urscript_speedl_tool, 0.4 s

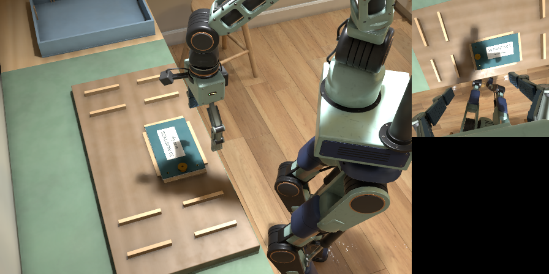R -3 873 805, 1 100 0, -37 0 93, 138. Camera 1052, 0 75 66, 100 0 0

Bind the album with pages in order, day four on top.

halt
